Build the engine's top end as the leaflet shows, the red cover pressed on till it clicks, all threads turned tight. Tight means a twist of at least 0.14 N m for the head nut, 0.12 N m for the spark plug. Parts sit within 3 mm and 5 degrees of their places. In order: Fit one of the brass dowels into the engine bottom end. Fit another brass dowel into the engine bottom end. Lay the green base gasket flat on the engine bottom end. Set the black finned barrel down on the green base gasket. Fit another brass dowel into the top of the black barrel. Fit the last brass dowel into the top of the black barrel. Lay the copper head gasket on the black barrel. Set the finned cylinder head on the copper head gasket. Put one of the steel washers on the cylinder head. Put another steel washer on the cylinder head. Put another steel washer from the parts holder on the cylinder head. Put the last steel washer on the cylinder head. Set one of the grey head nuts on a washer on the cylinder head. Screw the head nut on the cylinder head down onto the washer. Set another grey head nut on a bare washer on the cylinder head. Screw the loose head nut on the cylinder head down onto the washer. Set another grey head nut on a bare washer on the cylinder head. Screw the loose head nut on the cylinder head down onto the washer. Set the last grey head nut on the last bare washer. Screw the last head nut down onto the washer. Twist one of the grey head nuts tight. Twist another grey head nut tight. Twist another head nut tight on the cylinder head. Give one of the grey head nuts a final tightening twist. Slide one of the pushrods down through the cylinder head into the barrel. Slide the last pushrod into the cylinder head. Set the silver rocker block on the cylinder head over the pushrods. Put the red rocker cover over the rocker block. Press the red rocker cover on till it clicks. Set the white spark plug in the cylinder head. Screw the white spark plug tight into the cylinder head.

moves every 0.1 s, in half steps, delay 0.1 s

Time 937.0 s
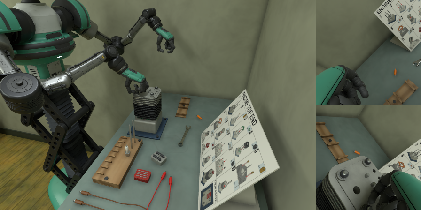C530 R474595439501600497598500518007t517531607i518562608m507543574r491540566l479539560e401558367 L509562502500600500410500544010t518471606i517436608m507456574r490460566l478461559e431562553

R504498500498480498500
hold
R502498502500498500500t500501499
hold
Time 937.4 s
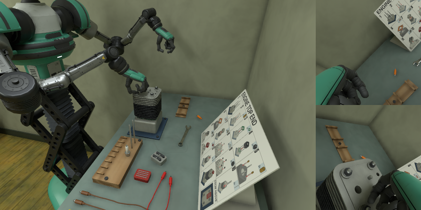C530 R474595439501600496595500530007t518531607i518562608m507543574r491540566l479539560e401556365 L509562502500600500410500544010t518471606i517436608m507456574r490460566l478461559e431562553

hold
Ri500497499
Rt500506497i500495497m499500499r499500499l501500499
R500500500t501513494i502488494m499500497r499500497l501500498
Rt502519490i503483490m500500497l501500497
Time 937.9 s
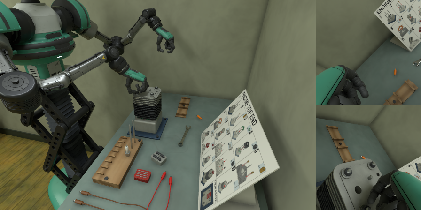C530 R474595439501600496595500530005t518531606i518560607m506543573r490540566l479539559e401556365 L509562502500600500410500544010t518471606i518436608m507456574r490460566l478461559e431562553

Rt502519490m500500497r500500497
Rt502516493i502490495m500500497r500500497l501500497
Rt501512494i501492496m500500497
Rm500500497r500500497l501501498
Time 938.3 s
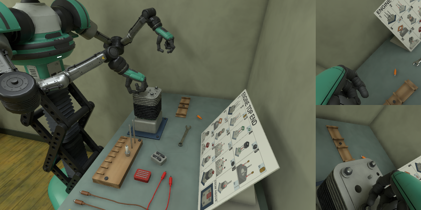C530 R474595438501600496595500530001t518534607i521557607m506543569r490540561l479539555e400556365 L508562502500600500410500544010t518471606i518436608m507456574r490460566l478461559e431562553

Rm500500497r500501497l500500498
hold
Rt501509495i501494496m500500498r500500498l500500499
R504500502504504502500t500503499i500498499m500500501r500500501
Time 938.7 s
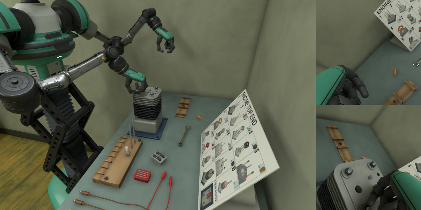C530 R474595439501600496595500531002t517533607i519557607m506543566r490540559l479539554e400556365 L509562502500600500410500544010t518471606i518436608m507456574r490460566l478461559e431562553

R502500500506506503500t500499500i500501500l501500501
Rt500498500r500500502
Ri500502500
hold
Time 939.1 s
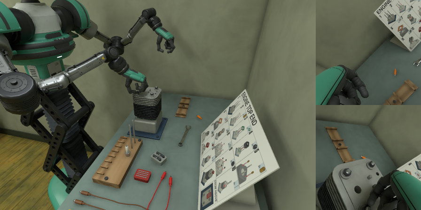C530 R474595439500600499596500528004t517531607i519558607m506543567r490540560l479539554e400556365 L509562502500600500410500544010t518471606i518436608m507456574r490460566l478461559e431562553

hold
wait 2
R500502500
R500504500t500501499
R500504500
